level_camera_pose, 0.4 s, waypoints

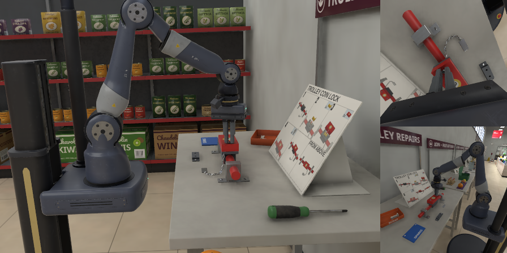R 121 322 1157, 1 100 1, -95 1 30, 9. Base. Camera 432, -1 23 97, 100 4 0
R530581539501600501405501530009 B500500500

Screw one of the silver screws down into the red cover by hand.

R530581539500600501472499596000
